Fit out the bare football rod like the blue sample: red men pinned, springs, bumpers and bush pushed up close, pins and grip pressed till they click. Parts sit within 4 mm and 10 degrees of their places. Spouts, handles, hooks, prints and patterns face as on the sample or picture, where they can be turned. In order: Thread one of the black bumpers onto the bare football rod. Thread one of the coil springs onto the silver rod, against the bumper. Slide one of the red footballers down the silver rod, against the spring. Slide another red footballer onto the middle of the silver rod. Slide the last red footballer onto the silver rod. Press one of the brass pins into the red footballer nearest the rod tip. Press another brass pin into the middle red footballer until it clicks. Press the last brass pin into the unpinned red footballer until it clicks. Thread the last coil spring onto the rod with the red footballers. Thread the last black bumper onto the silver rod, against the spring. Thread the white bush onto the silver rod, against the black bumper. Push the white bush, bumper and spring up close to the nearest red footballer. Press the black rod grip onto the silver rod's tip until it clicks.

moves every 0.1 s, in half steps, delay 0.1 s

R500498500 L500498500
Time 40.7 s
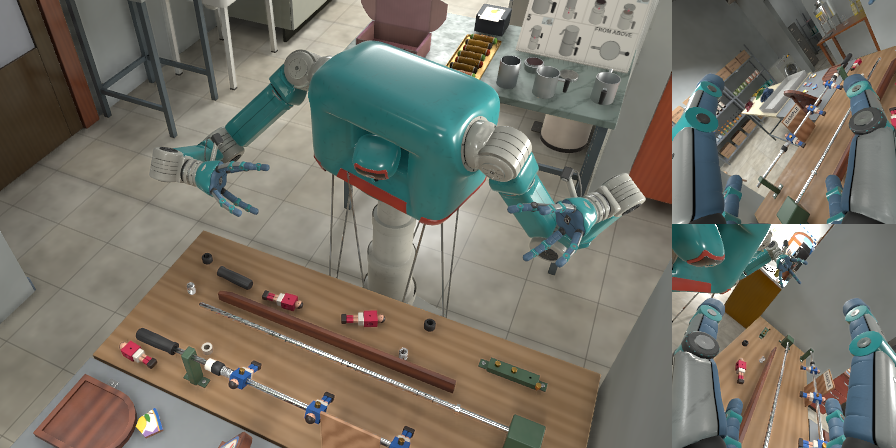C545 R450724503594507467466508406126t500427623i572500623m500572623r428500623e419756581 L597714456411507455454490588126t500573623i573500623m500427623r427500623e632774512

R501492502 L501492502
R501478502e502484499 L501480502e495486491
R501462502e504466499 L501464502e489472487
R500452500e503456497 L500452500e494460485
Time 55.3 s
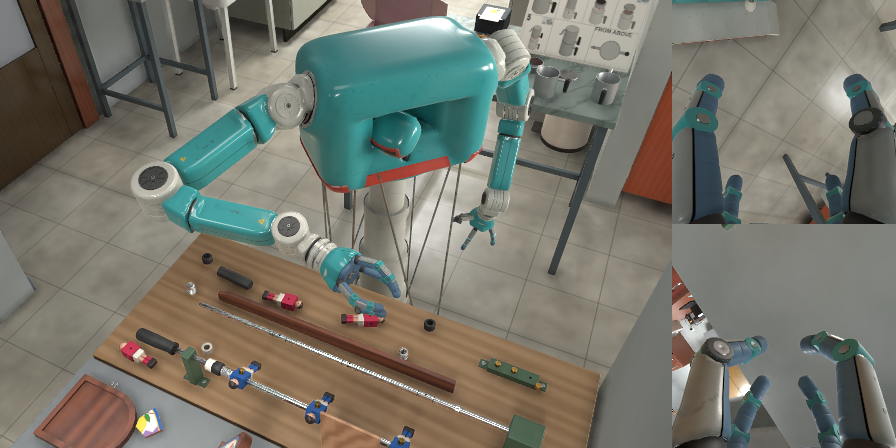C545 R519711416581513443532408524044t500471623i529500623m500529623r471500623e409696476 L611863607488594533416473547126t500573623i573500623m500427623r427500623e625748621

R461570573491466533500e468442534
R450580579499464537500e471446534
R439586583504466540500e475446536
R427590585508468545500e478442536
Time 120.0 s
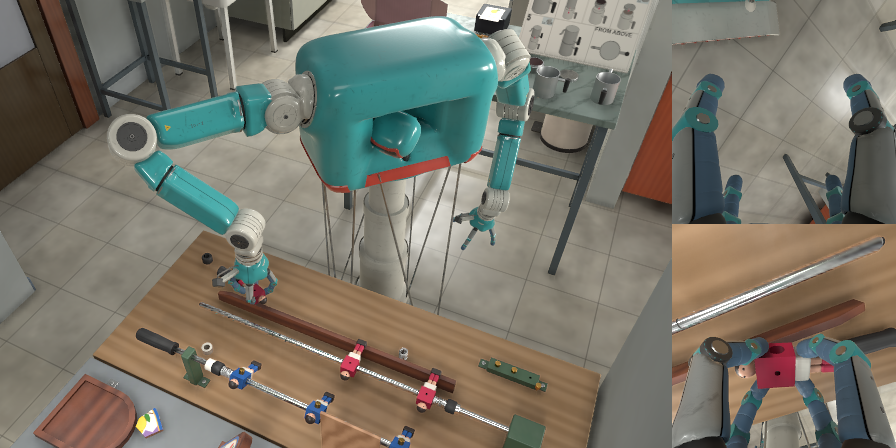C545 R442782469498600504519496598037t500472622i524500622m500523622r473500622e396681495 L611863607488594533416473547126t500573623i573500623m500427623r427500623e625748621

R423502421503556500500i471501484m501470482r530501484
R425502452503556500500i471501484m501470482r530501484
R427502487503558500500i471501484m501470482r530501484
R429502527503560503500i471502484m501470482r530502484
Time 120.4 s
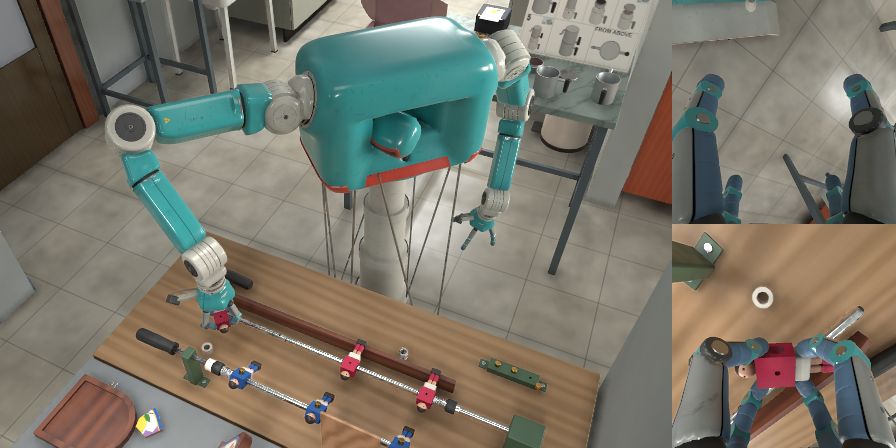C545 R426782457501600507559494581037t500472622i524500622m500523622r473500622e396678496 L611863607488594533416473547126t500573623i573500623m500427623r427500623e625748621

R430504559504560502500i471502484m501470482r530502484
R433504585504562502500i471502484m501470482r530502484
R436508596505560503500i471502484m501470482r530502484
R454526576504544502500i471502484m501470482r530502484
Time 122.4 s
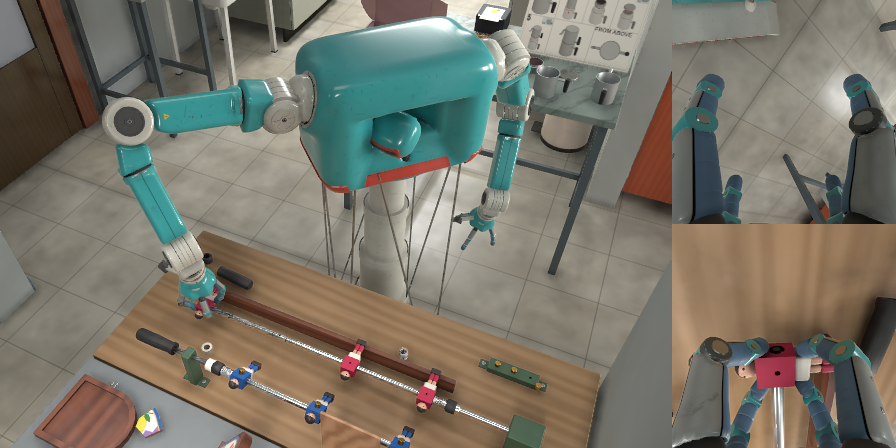C545 R425791471506599511594491532037t500472622i524500622m500523622r473500622e395678499 L611863607488594532416473547126t500573623i573500623m500427623r427500623e625748621

R587498458i471503484m502470482r530503483
R594498455i471503484m502470482r530503484
R596498453i471503484m502470482r530503484
R594496455i471503484m502470482r530503484
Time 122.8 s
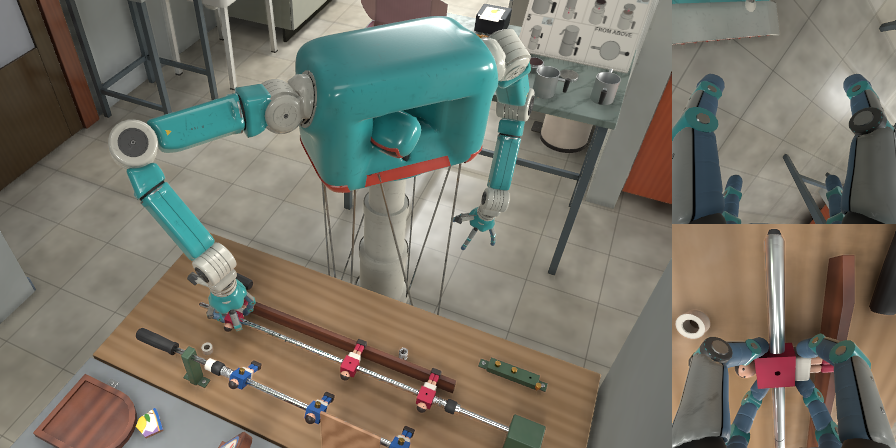C545 R446791461506599512594490532037t500472622i524500622m500523622r473500622e398691492 L611863607488594532416473547126t500573623i573500623m500427623r427500623e625748621

R590496458i471503484m502469482r530503484
R578498463497500500500i471504484m502469482r530504484
R564500471496500501500i471504484m502470482r530504484
R546498478496500501500i471504484m502470482r530504484
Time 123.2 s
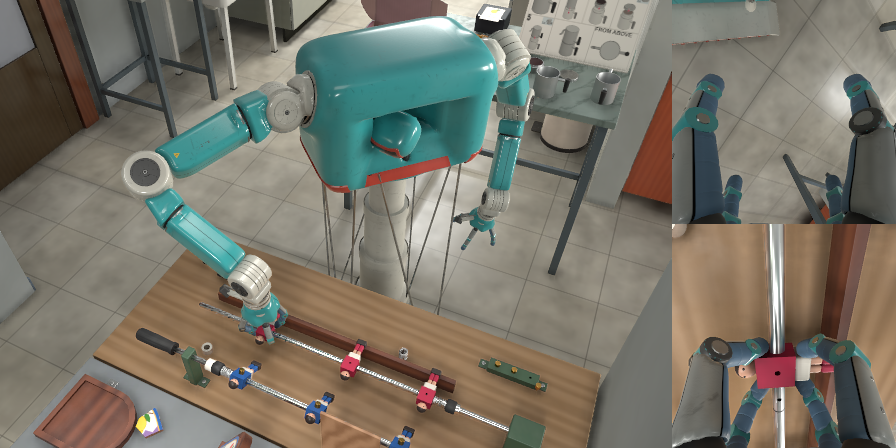C545 R462791454506599510594491532037t500472622i524500622m500523622r473500622e404704484 L611863607488594532416473547126t500573623i573500623m500427623r427500623e625748621

R534498485497500503500i471504484m502470482r530504484
R521500491497500503500i471504484m502469482r530504484
R512500496i471504484m503470482r530504484
R506498498i471504484m503469482r530504484
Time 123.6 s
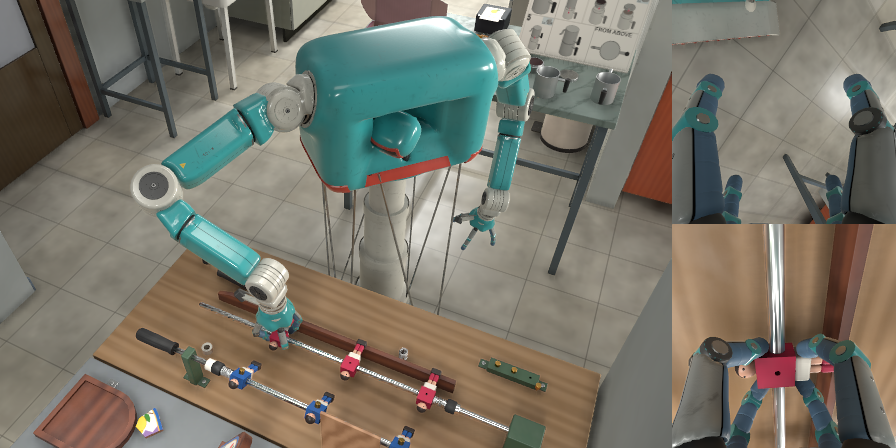C545 R466791452504600508594493532037t500472622i524500622m500523622r473500622e407707482 L611863607488594533416473547126t500573623i573500623m500427623r427500623e625748621

Ri471504484m503470482r530504484
Ri471504484m503470482r530504484
Ri471504484m503470482r530504484
Ri471504484m503470482r530504484
Ri471504484m503470482r530504484
R498498501i471504484m503470482r530504484
Ri471504484m503470482r530504484
Ri471504484m503470482r530504484
Ri471504484m503470482r530504484
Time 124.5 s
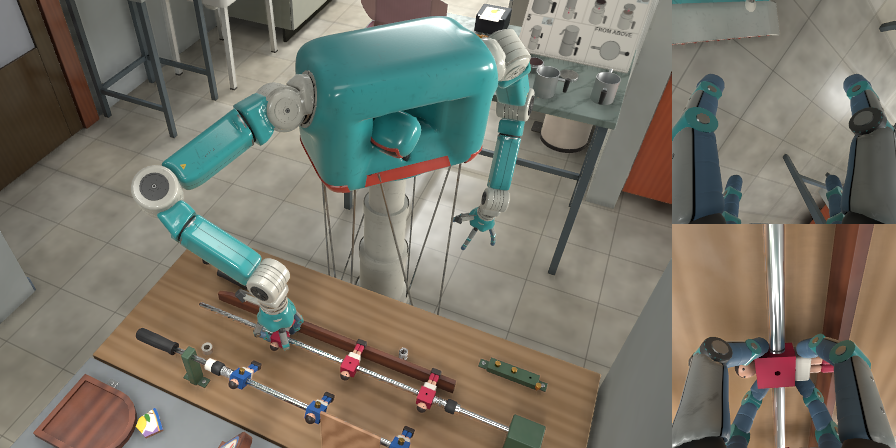C545 R466791452505600508594493532037t500472622i524500622m500523622r473500622e407708482 L611863607488594533416473547126t500573623i573500623m500427623r427500623e625748621

Ri471504484m503470482r530504484
Ri471504484m503470482r530504484
Rt500511496i484503494m502483493r516503494
Rt500499500i499500500m500499500r501500500
Rt500499500i501500500m500501500r499500500
Rt500498500i502500500m500503500r498500500
Rt500497500i503500500m500503500r497500500
Rt500492500i510500500m500512500r492500500
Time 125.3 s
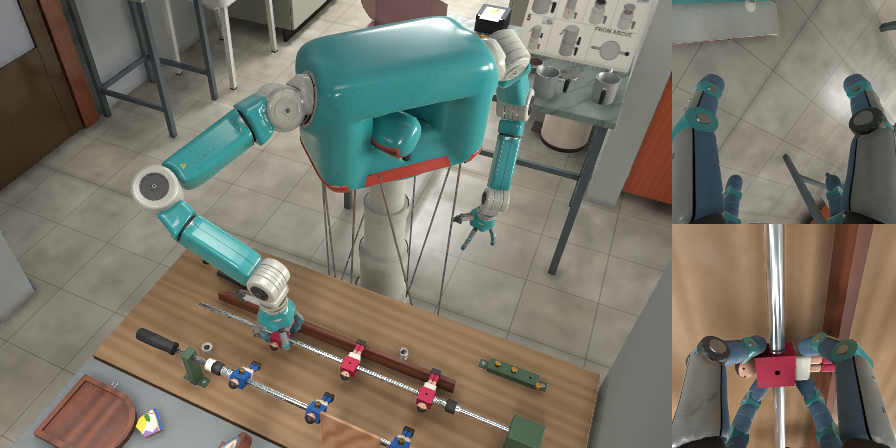C545 R466791452505600508594493532043t500469622i527500623m500526623r470500622e407707482 L611863607488594533416473547126t500573623i573500623m500427623r427500623e625748621

Rt500491500i512500500m500514500r491500500
Ri509500500m500511500
Rt500499500i504500500m500505500r497500500
Rt500501501
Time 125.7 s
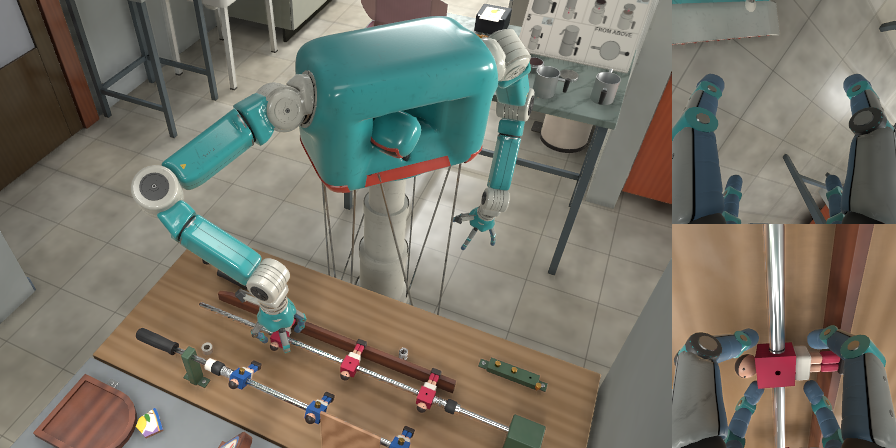C545 R466791452505600508594493532062t500462623i538500623m500538623r462500623e407708482 L611863607488594533416473547126t500573623i573500623m500427623r427500623e625748621

hold
hold
R499488498
R499470498
R516450495498494501500
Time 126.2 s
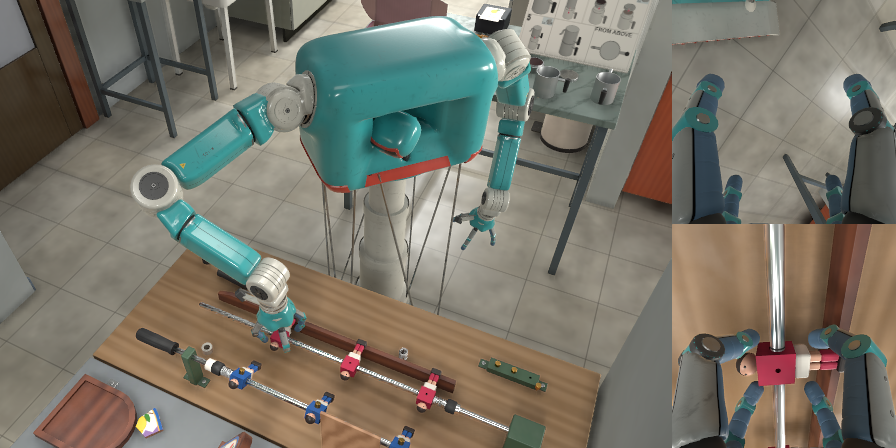C545 R466788452505600508594493532062t500462623i538500623m500538623r462500623e407706482 L611863607488594533416473547126t500573623i573500623m500427623r427500623e625748621

R548436492498484501500
R581440489500474500500e539504453
R606458488500466500500
R621476487500460500500
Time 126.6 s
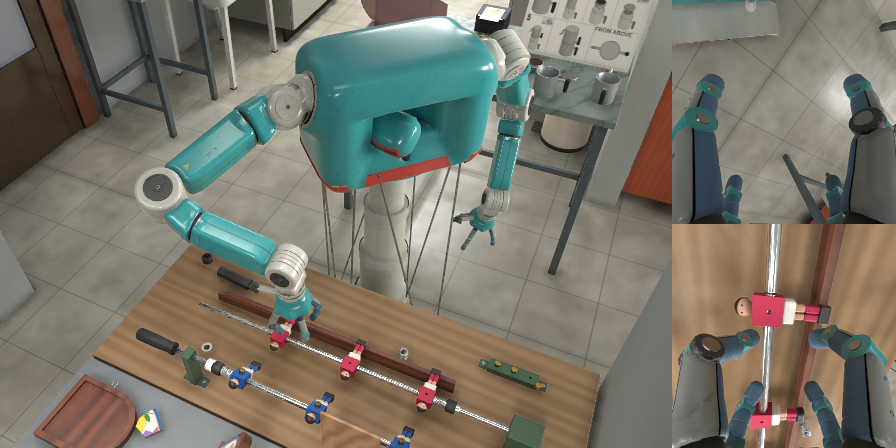C545 R486776449503600508585494552062t500462623i538500623m500538623r462500623e415707472 L611863607488594533416473547126t500573623i573500623m500427623r427500623e625748621

R628488487500458500500
R626496488500458500500
R618498490500462500500
R596496492500470500500
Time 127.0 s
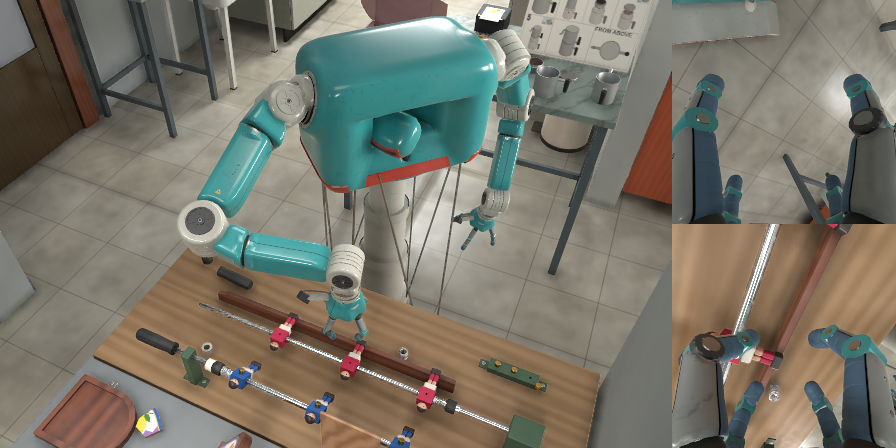C545 R512775447499600509566494575062t500462623i538500623m500538623r462500623e439716459 L611863607488594533416473547126t500573623i573500623m500427623r427500623e625748621

R563496495500480500500
R533498496500488500500
R510498500
hold
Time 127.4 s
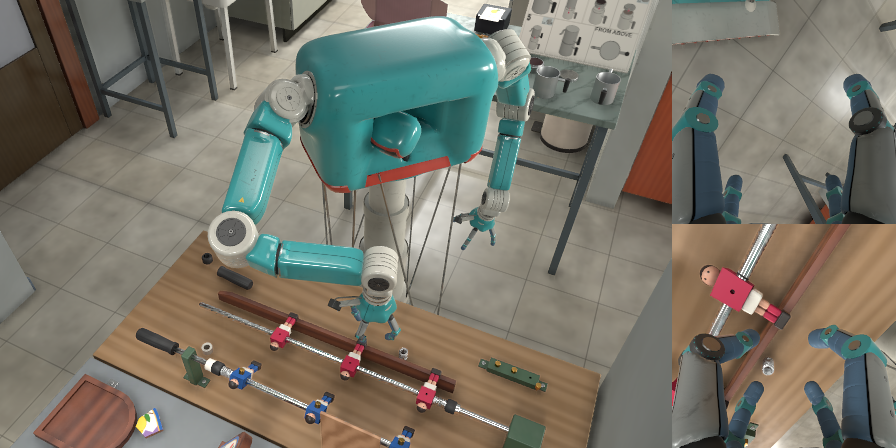C545 R519775446498600509560494580062t500462623i538500623m500538623r462500623e449717456 L611863607488594533416473547126t500573623i573500623m500427623r427500623e625748621

hold
R500498500
B500500503
B499500512
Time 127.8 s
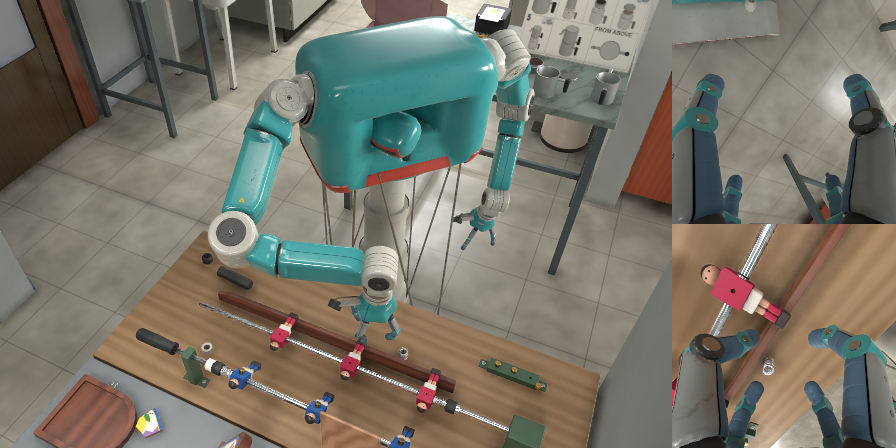C545 R519775446499600509560494580062t500462623i538500623m500538623r462500623e449717456 L611863607488594533416473547126t500573623i573500623m500427623r427500623e625748621

B497500526
B496500540
R502496503 L498498504 B495501551
B494502561
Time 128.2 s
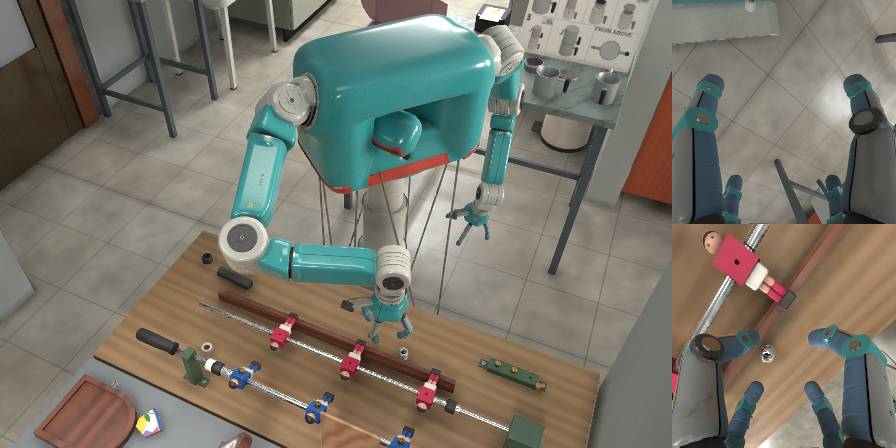C545 R531775447498600509550494586062t500462623i538500623m500538623r462500623e458717450 L603863618484594531411473537126t500573623i573500623m500427623r427500623e617748632

B493502570
L498498501 B492504576
R500498500 B492505579
R502498499500498500500 B492506582
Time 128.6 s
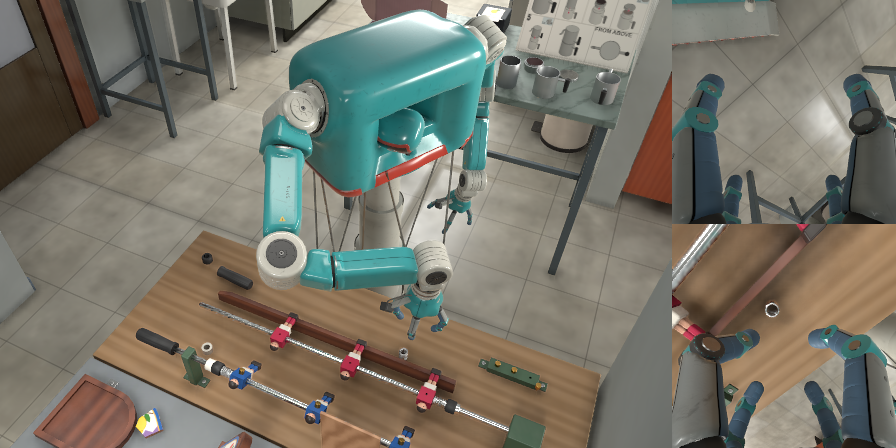C545 R548775451496600508534494594062t500462623i538500623m500538623r462500623e478717440 L589863631479594528406473521126t500573623i573500623m500427623r427500623e599748649

B493507583
B493508578
B493509568
B492510557
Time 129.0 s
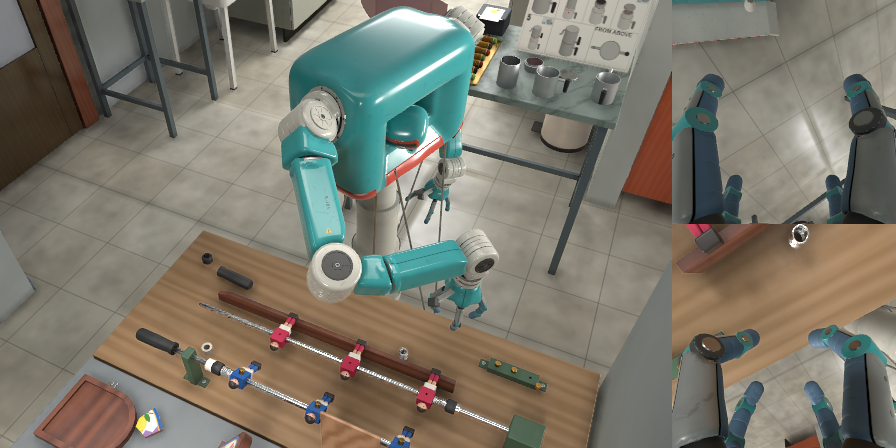C545 R569775458494600507514494599062t500462623i538500623m500538623r462500623e502717433 L572863643474594523404473501126t500573623i573500623m500427623r427500623e577748662

R498498500 B493512546
B494513534
L502498500 B495514519
R498498500 B500514502
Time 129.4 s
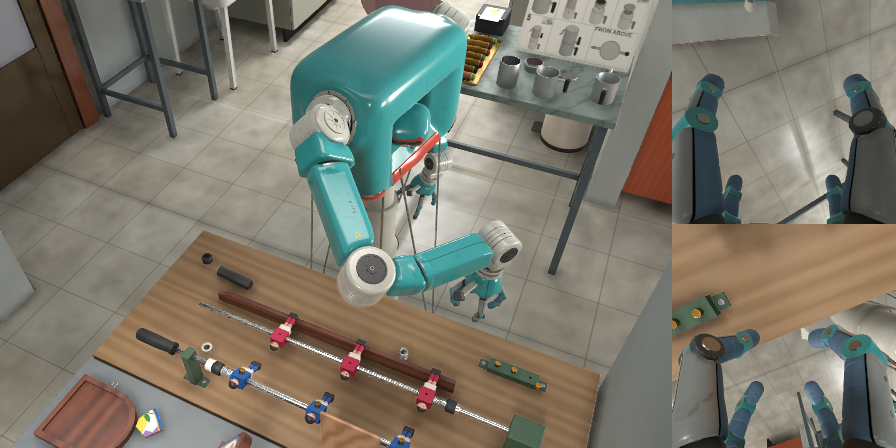C545 R577775462494600507504494600062t500462623i538500623m500538623r462500623e513717432 L563863647472594520404473492126t500573623i573500623m500427623r427500623e567748667

R494498499500502498500 L500498500 B510514482
B521514454
L508498495 B530512427
R501502494 L506496495 B535511413
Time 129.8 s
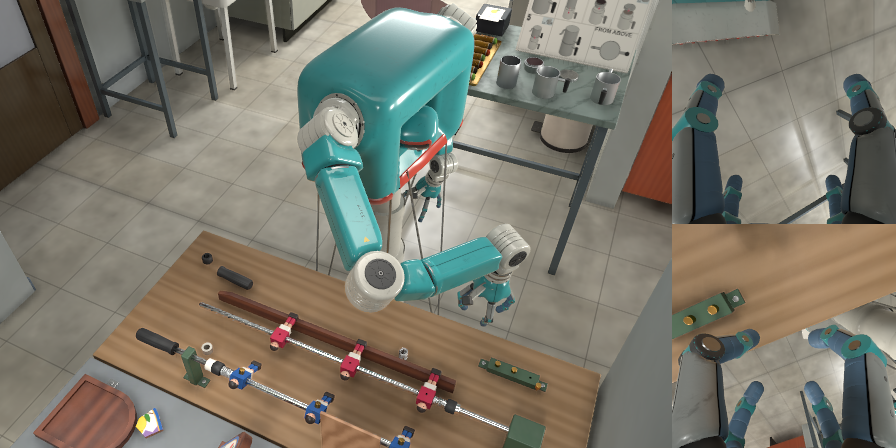C545 R580775452495600507512494599062t500462623i538500623m500538623r462500623e515717426 L578863637473594522404473498126t500573623i573500623m500427623r427500623e579748659

L502498502500502500500 B537509407
R498496502 L500498502 B536506411
B531505420
B521504434
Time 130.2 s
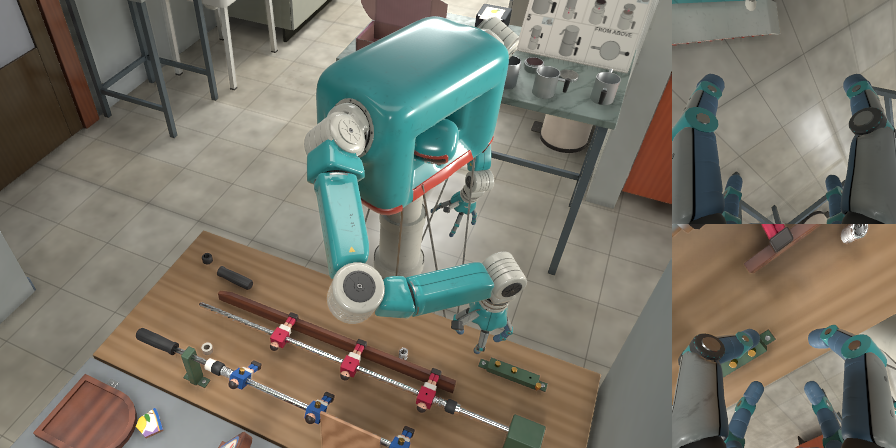C545 R572776436496600508529493595062t500462623i538500623m500538623r462500623e504717422 L604863618478594527405473516126t500573623i573500623m500427623r427500623e609748639

R499496504500500500500 B510503456
R498494507 L496498506
L493498505
R501496502
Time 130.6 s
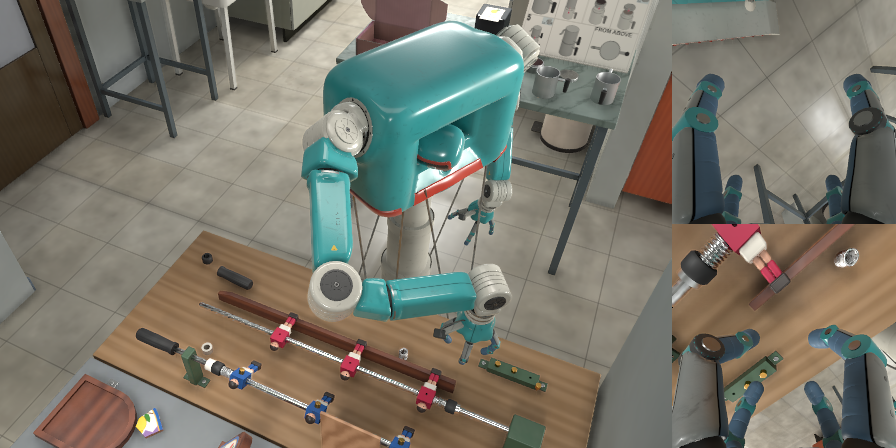C545 R567775435497600508534493594062t500462623i538500623m500538623r462500623e497717424 L609863615479594528406473521126t500573623i573500623m500427623r427500623e618748633

hold
L500498500
hold
hold
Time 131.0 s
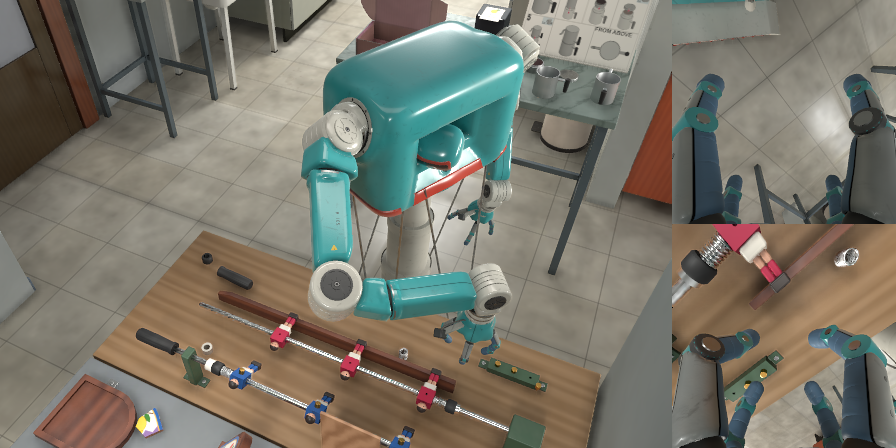C545 R568775434497600508534493594062t500462623i538500623m500538623r462500623e498717424 L609863615479594528406473521126t500573623i573500623m500427623r427500623e618748633

hold
hold
R515504500499490498500t500503500i498500501m500498500r502500501 B500500500
R535514501496476495500t500511500i490500501m500489500r510500501
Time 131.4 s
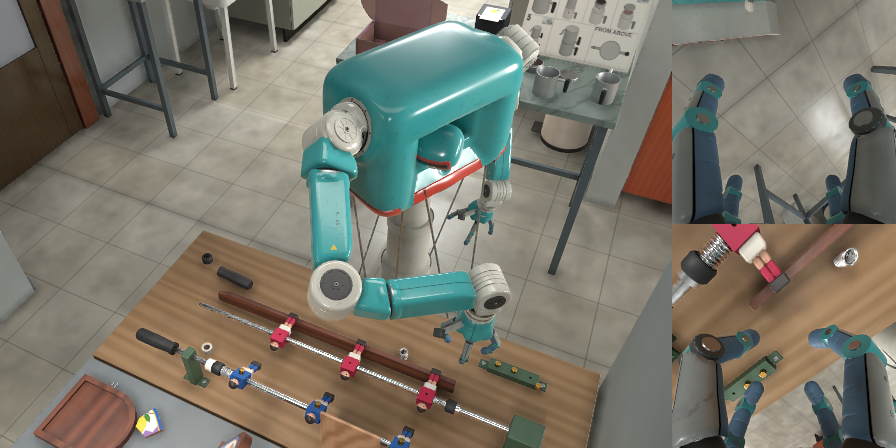C545 R569776434497600508531493595062t500463623i537500623m500538623r462500623e499717424 L609863615479594528406473521126t500573623i573500623m500427623r427500623e618748633

R564526502493460492500t500512500i489500500m500488500r511500500
R581532504491448493500t500513500i488500500m500488500r512500500
R572526503491454495500t500512500i487500500m500488500r513500500
R548518502494470496500t500506500i489500500m500490500r511500500
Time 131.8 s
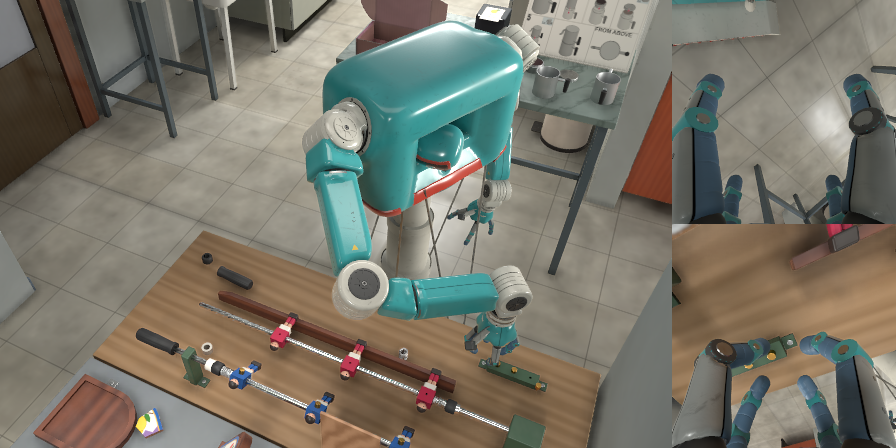C545 R585783435500600501496499600031t500479624i523500624m500523623r476500624e513719427 L609863615479594528406473521126t500573623i573500623m500427623r427500623e618748633

R522508500497484497500t500505500i494500500m500495500r506500500
R504500500t500502499i498500499r502500499
Rt500506498i493500497m500494497r507500497
Rt500501500i498500500m500498500r502500500
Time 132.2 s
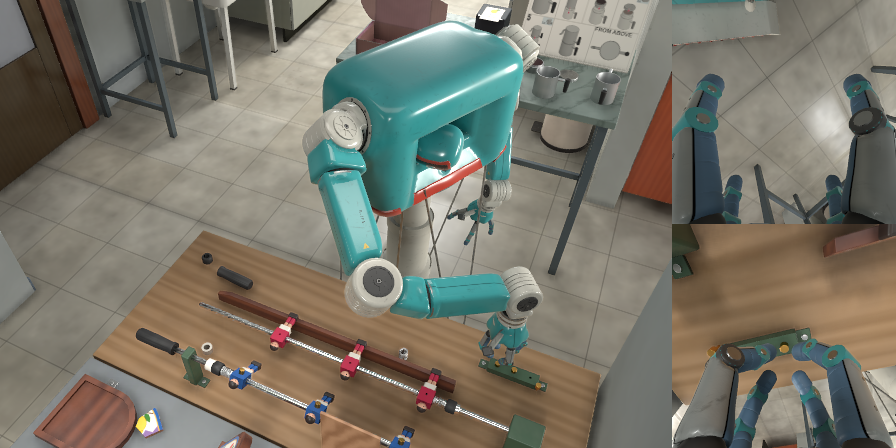C545 R587783435501600500492500600020t500484622i517500622m500518622r483500622e515719428 L609863615479594528406473521126t500573623i573500623m500427623r427500623e618748633

R498500501t500503499i494500498m500494498r506500498
R501508504t500506497i490500496m500490496r509500496
R505520507t500499501i502500501m500501501r499500501
R506532510i504500502r496500502
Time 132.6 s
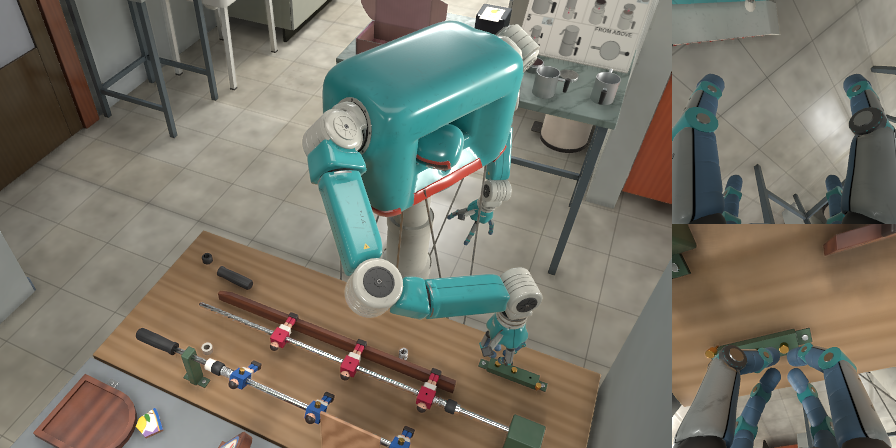C545 R588786435501600500492500600011t500487621i511500620m500512620r489500620e516720428 L609863615479594528406473521126t500573623i573500623m500427623r427500623e618748633

R507540512t500495502m500506503
R506540509
R503532503
R500520500
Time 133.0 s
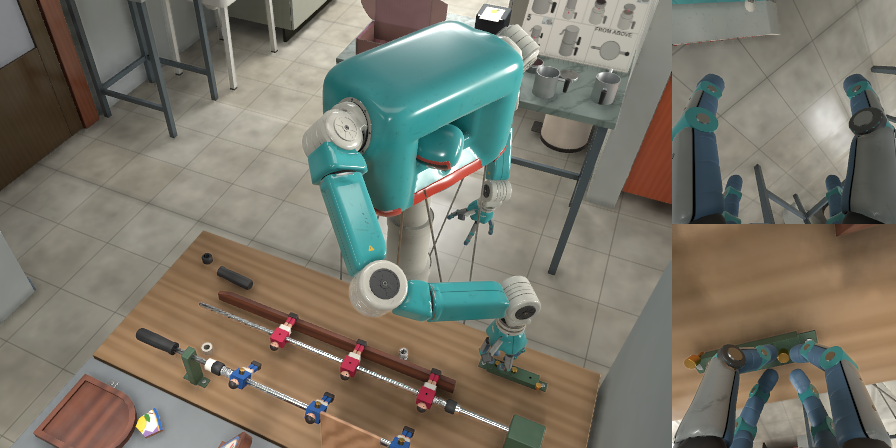C545 R589795437501600500492500600021t500482623i517500623m500517623r483500623e518724431 L609863615479594528406473521126t500573623i573500623m500427623r427500623e618748633

R498512501
hold
R501500502
hold
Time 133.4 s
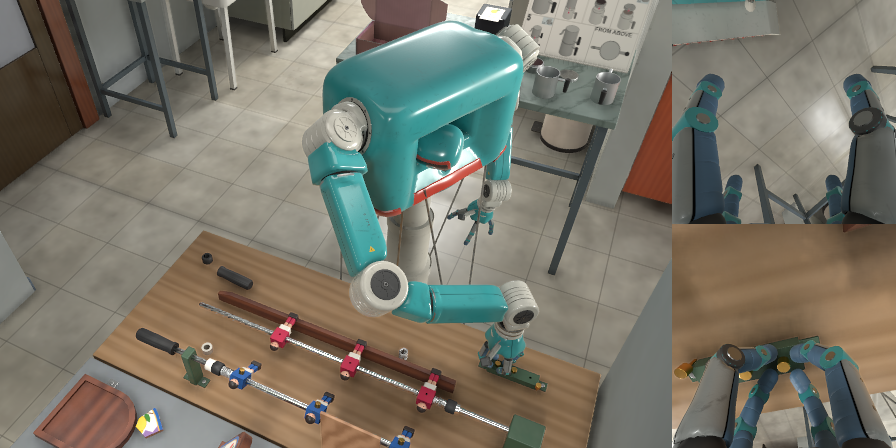C545 R589797437501600500492500600021t500482623i517500623m500517623r483500623e518725432 L609863615479594528406473521126t500573623i573500623m500427623r427500623e618748633

hold
Rt500504500i496500500m500496500r504500500
Rt500505500i495500500m500495500r505500500
Ri495500500m500495500
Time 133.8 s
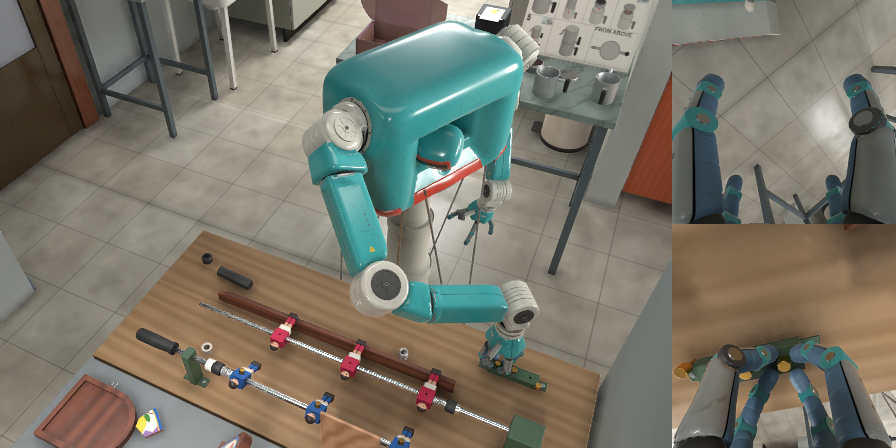C545 R589796437501600500492500600015t500486623i514500623m500514623r486500623e518725432 L609863615479594528406473521126t500573623i573500623m500427623r427500623e618748633

Rt500505500i494500500m500495500r505500500
Rt500505500i494500500m500495500r505500500
Ri494500500m500495500r505500500
Rt500502499i496500498m500496498r504500498
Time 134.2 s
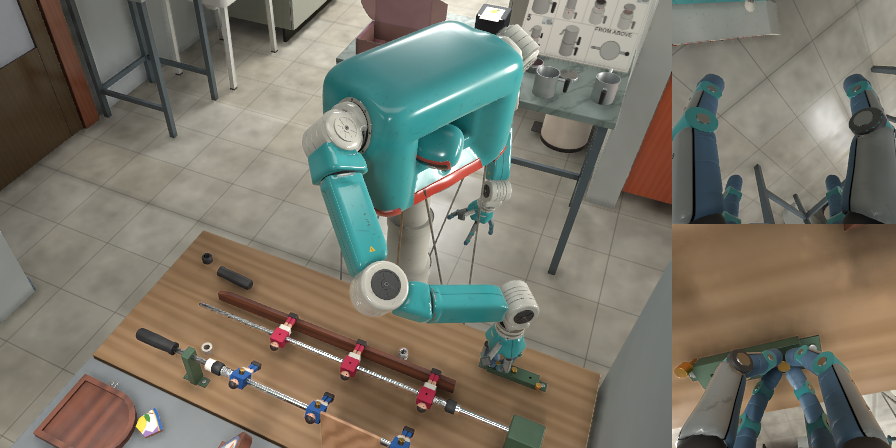C545 R589796437501600500492500600009t500489624i511500625m500511624r488500624e518725432 L609863615479594528406473521126t500573623i573500623m500427623r427500623e618748633

Rt500507496i488500493m500488493r511500493
Rt500512492i482500487m500482488r518500488
Rt500513491i480500486m500480487r520500487
Rt500512492i481500487m500481488r519500488
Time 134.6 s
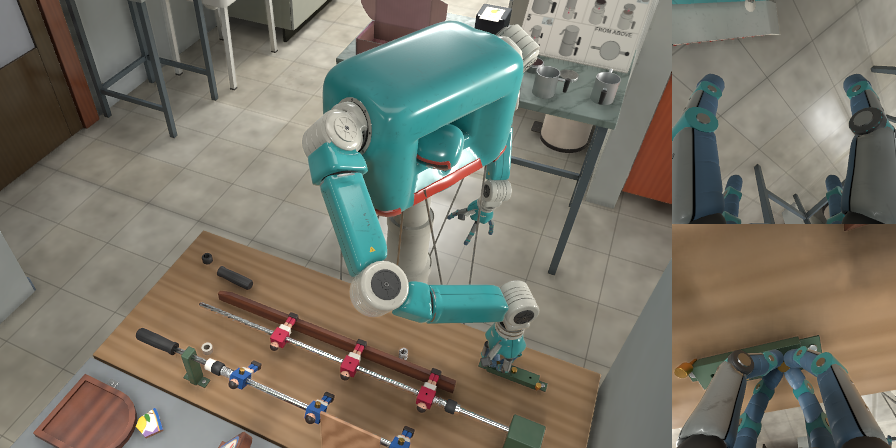C545 R589796437501600500492500600006t500490622i509500623m500510623r490500623e518725432 L609863615479594528406473521126t500573623i573500623m500427623r427500623e618748633

Ri481500488
hold
hold
R498478501
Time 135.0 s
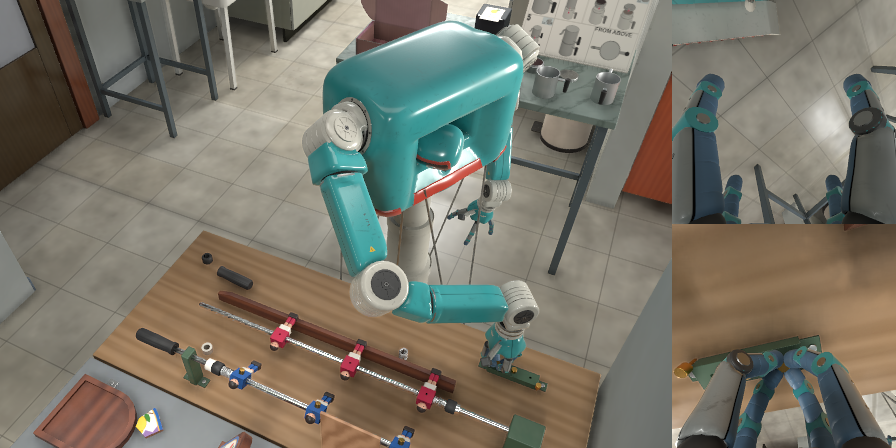C545 R589796437501600500492500600006t500490622i509500623m500510623r490500623e518725432 L609863615479594528406473521126t500573623i573500623m500427623r427500623e618748633

R496456500499502498500
R479430502499506498500
R457416500500510500500
R428432488500514500500
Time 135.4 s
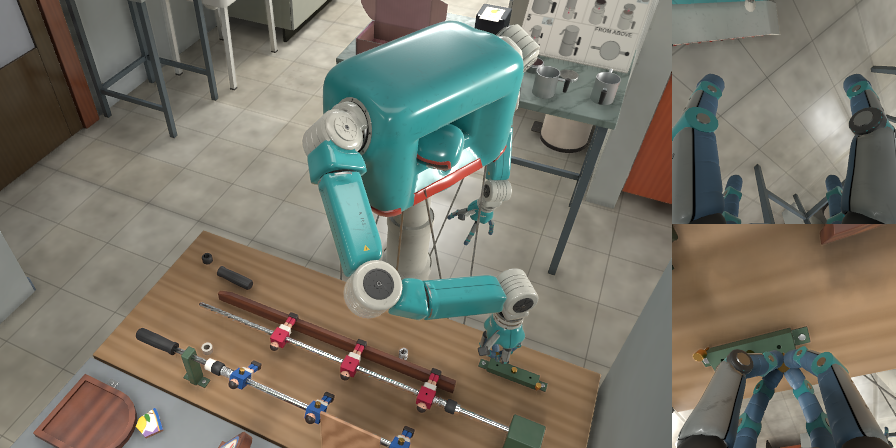C545 R584783437502600500496500600006t500490622i509500623m500510623r490500623e512720427 L609863615479594528406473521126t500573623i573500623m500427623r427500623e618748633

R403462474501518502500
R389484465501522502500
R385496460500522500500
R382500459500522500500
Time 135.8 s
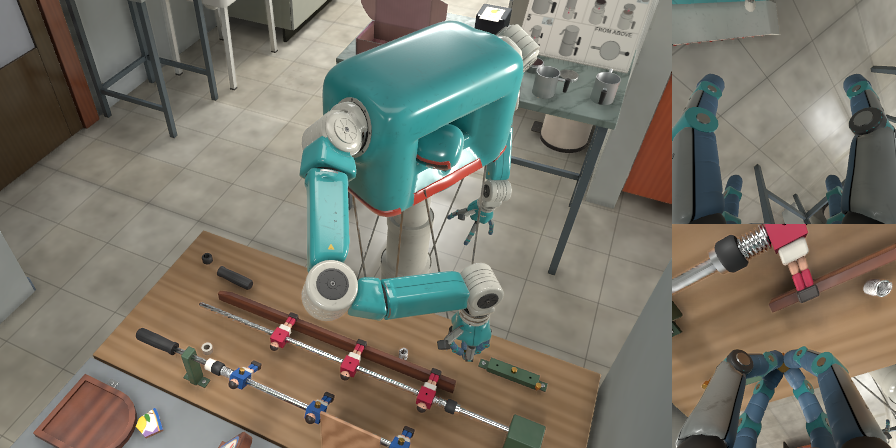C545 R558778429501600499514501599006t500490622i509500623m500510623r490500623e489715424 L609863615479594528406473521126t500573623i573500623m500427623r427500623e618748633

R381500457500522500500
R381500457500522500500
R382498459501524502500
R381498462501524502500
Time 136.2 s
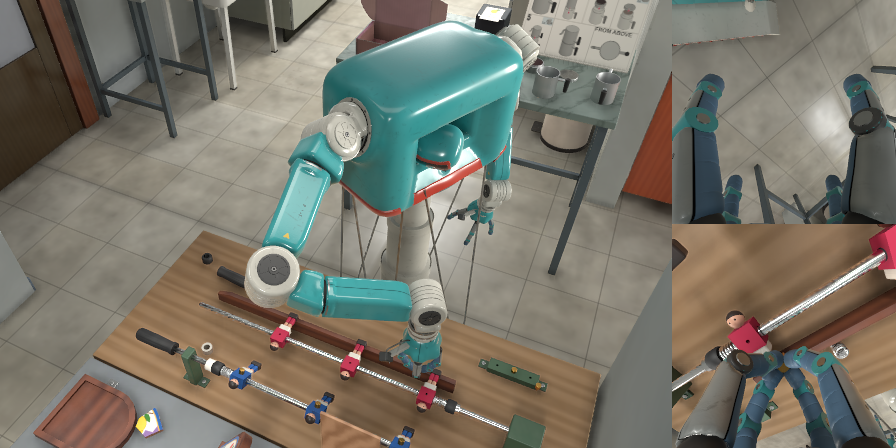C545 R535779420501600499529501596006t500490622i509500623m500510623r490500623e464707428 L609863615479594528406473521126t500573623i573500623m500427623r427500623e618748633

R383500467500522500500
R387500481500524500500e424436535
R392498500500526500500
R397498522500526500500
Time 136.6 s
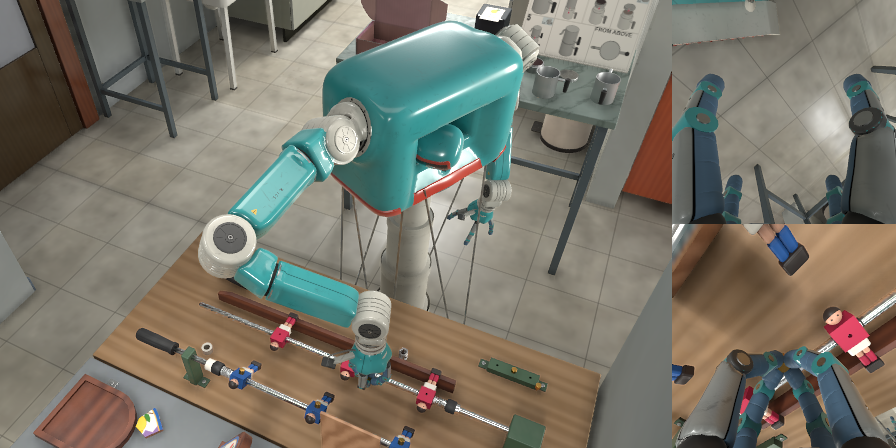C545 R507779417501600498548501588006t500490622i509500623m500510623r490500623e447693436 L609863615479594528406473521126t500573623i573500623m500427623r427500623e618748633

R401500542500526500500
R404500562500528500500
R407500579500530500500
R410500586500532500500
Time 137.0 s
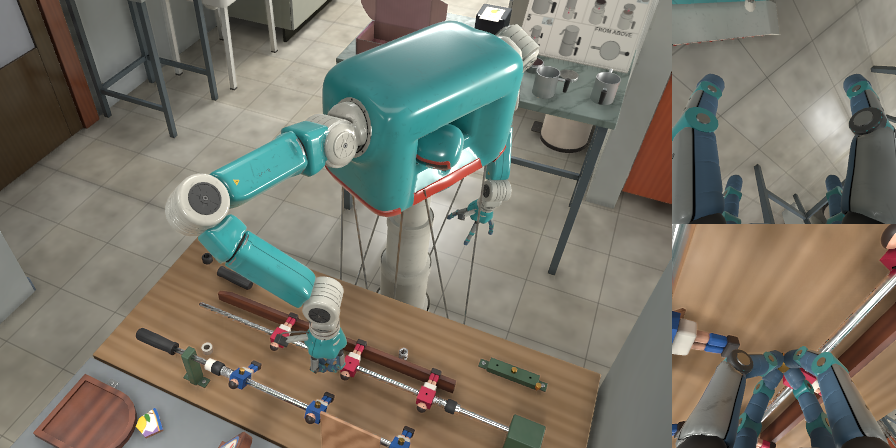C545 R486780431501600498566501575006t500490622i509500623m500510623r490500623e437677446 L609863615479594528406473521126t500573623i573500623m500427623r427500623e618748633

R412500587503532501500
R416500581503528501500
R426500573500524500500
R446498554500518500500
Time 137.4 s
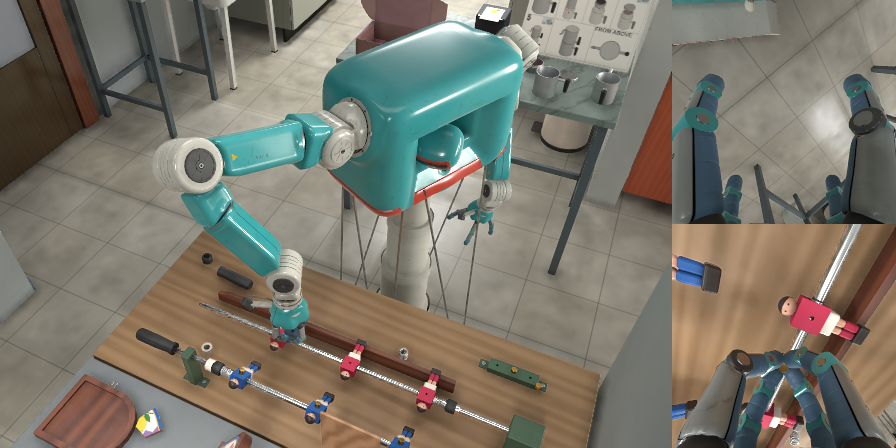C545 R468780448501600499579500561006t500490622i509500623m500510623r490500623e436662452 L609863615479594528406473521126t500573623i573500623m500427623r427500623e618748633

R468498532502512499500
R484498515
R497498503500502500500
R500498500
